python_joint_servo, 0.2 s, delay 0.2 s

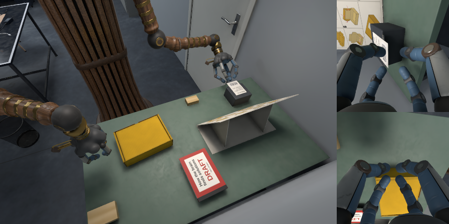R joints 49 46 -91 96 47 -95 -88, 624 -179 156, -4 0 -100, -69 72 2, 24, tips 0 -22 179, 22 0 179, 0 22 179, -21 0 178. L joints 22 14 65 76 48 -86 -52, 473 702 79, 86 -7 -50, -41 -68 -61, 50, tips 0 35 179, 35 0 179, 0 -35 179, -35 0 179. Torso joints 554. Base. Camera 1028 -24 849, -53 25 -81, 46 89 -2
right.servo_j([0.856, 0.800, -1.581, 1.682, 0.827, -1.666, -1.533])
right.gripper.move(0.024)
right.move_thumb(0.000, -0.022, 0.179)
right.move_index(0.022, 0.000, 0.179)
right.move_middle(0.000, 0.022, 0.179)
right.move_ring(-0.021, 0.000, 0.178)
left.servo_j([0.384, 0.243, 1.141, 1.319, 0.832, -1.495, -0.908])
left.gripper.move(0.050)
left.move_thumb(0.000, 0.035, 0.179)
left.move_index(0.035, 0.000, 0.179)
left.move_middle(0.000, -0.035, 0.179)
left.move_ring(-0.035, 0.000, 0.179)
torso.move(0.554)
base.move(0.000, 0.000, 0.000)

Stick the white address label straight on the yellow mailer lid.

right.move_thumb(0.000, -0.021, 0.179)
right.move_middle(-0.001, 0.022, 0.179)
left.servo_j([0.401, 0.288, 1.110, 1.273, 0.794, -1.492, -0.924])
left.gripper.move(0.039)
left.move_thumb(0.000, 0.028, 0.179)
left.move_index(0.027, 0.000, 0.179)
left.move_middle(0.000, -0.028, 0.179)
left.move_ring(-0.028, 0.000, 0.179)
